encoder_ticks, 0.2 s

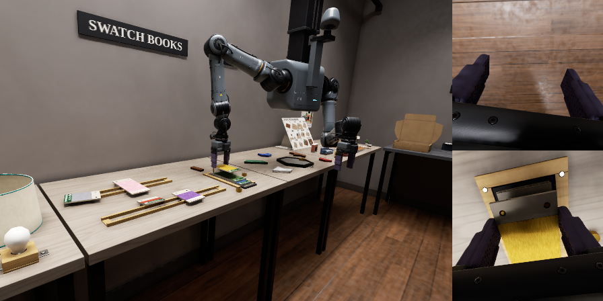R joints 27 119 -112 128 -7 -11 69, 8 -519 63, 0 1 -100, -20 98 1, 75. L joints 14 -6 -44 100 11 -115 33, 389 -44 102, 0 0 -100, 0 100 0, 94. Torso joints 446. Base. Camera 1028 -1175 382, -81 55 -20, 55 83 6
2353,3407,771,3504,1967,1920,2831,75,2202,1975,1552,3191,2177,739,2429,94,446,0,0,2048

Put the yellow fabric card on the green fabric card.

2356,3383,759,3488,1979,1913,2833,64,2202,1975,1552,3191,2177,739,2429,94,446,0,0,2048
